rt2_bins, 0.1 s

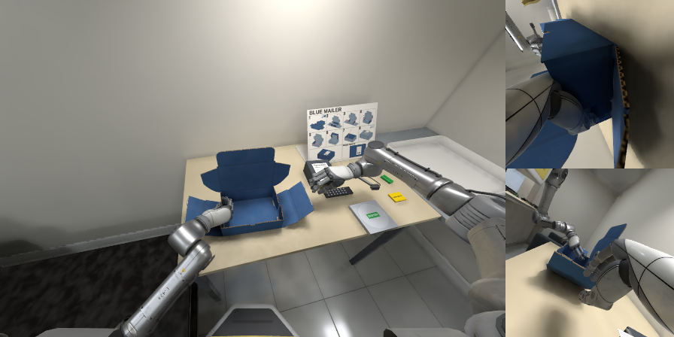R 572 -276 97, -13 59 -80, -8 79 60, 28, tips 15 29 134, 25 73 135, 7 72 135, -11 74 131. L 538 128 45, 89 15 -42, -14 99 5, 0, tips 17 -43 133, 25 -56 134, 7 -55 134, -11 -55 130. Base. Head 0 45. Camera 134 -3 666, 71 0 -71, 0 -100 0

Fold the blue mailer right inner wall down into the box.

0 129 132 121 133 126 127 185 128 128 128 128 128 128 128 128 128 128 128 128 128 128 128 128 128 128 255 128 128 128 128 128 128 128 128 128 128 128 128 128 128 128 128 128
